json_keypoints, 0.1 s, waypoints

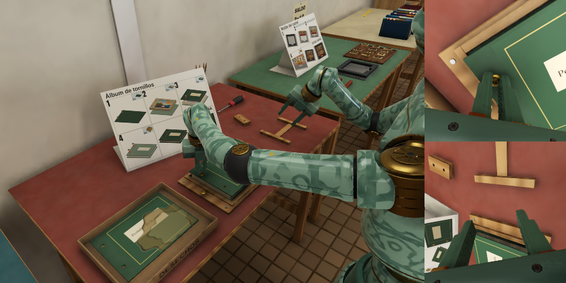R 523 -174 954, 51 8 -85, -84 -16 -52, 54. L 633 197 876, 0 0 -100, -71 -71 0, 9. Base. Camera 61 764 1554, 55 -61 -57, -75 -66 -3
{"right": {"points": [461.6, -183.5, 1056.2, 554.5, -168.0, 973.1, 492.1, -179.8, 934.4]}, "left": {"points": [633.5, 197.2, 996.2, 622.6, 186.8, 876.2, 643.3, 207.5, 876.1]}, "base": [0.0, 0.0, 0.000]}

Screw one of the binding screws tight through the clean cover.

{"right": {"points": [460.9, -181.8, 1054.9, 554.5, -166.7, 972.3, 491.7, -178.7, 933.0]}, "left": {"points": [633.2, 197.8, 997.5, 615.7, 181.4, 877.7, 648.6, 213.9, 877.4]}, "base": [-0.1, 0.1, 0.001]}
